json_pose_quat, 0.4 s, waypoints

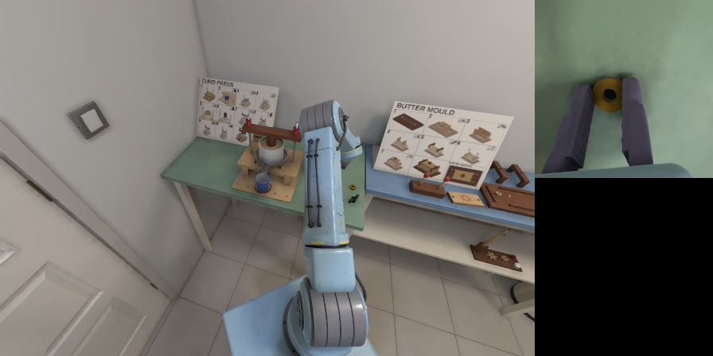R 549 -449 16, 36 -35 -87, -69 -72 0, 24. Base. Head -23 46. Camera 14 153 676, 64 -27 -72, -39 -92 0
{"arm": {"position": [0.549, -0.449, 0.016], "rotation": [0.096, 0.897, -0.360, 0.239], "gripper": 0.024}, "base": [0.000, 0.000, 0.000], "head": [-0.402, 0.801]}

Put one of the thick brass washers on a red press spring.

{"arm": {"position": [0.549, -0.449, 0.032], "gripper": 0.000}}
